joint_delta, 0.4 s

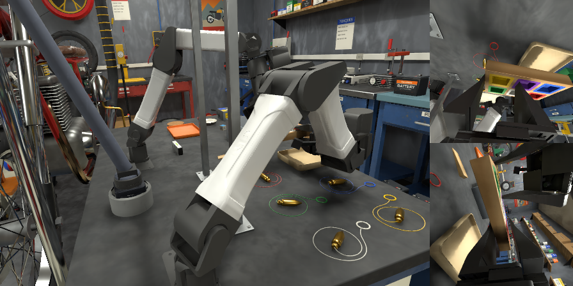R joints 13 48 100 -60 15 92, 479 -20 112, 3 100 1, -1 -1 100, 32. L joints 32 29 67 69 68 -57, 413 42 122, -1 -43 -90, 100 -4 1, 60. Camera -23 -605 347, 36 87 -33, 91 -40 -6

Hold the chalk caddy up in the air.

R499501500500500498479 L500500499500500500515
